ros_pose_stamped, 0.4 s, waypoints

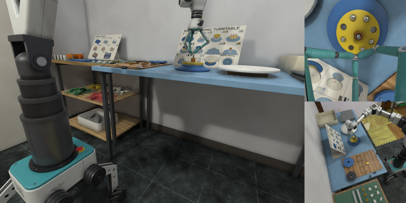R 652 -414 850, 0 1 -100, -10 99 1, 10, tips 0 -10 166, 10 6 167, -11 6 167. Base. Camera -245 -678 879, 81 49 -33, 52 -85 2
pose: {position: {x: 0.6519, y: -0.4141, z: 0.8501}, orientation: {x: 0.051, y: -0.999, z: -0.003, w: 0.001}}
gripper: {position: 0.0105}
thumb: {thumb_x: 0.0000, thumb_y: -0.0105, thumb_z: 0.1662}
index: {index_x: 0.0104, index_y: 0.0061, index_z: 0.1669}
middle: {middle_x: -0.0106, middle_y: 0.0063, middle_z: 0.1670}
base: {forward: 0.0000, left: 0.0000, turn_left: 0.000}

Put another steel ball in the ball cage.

pose: {position: {x: 0.6555, y: -0.4273, z: 0.8514}, orientation: {x: 0.035, y: -0.999, z: 0.001, w: 0.001}}
gripper: {position: 0.0000}
thumb: {thumb_x: 0.0000, thumb_y: -0.0064, thumb_z: 0.1641}
index: {index_x: 0.0025, index_y: 0.0029, index_z: 0.1621}
middle: {middle_x: -0.0032, middle_y: 0.0019, middle_z: 0.1628}
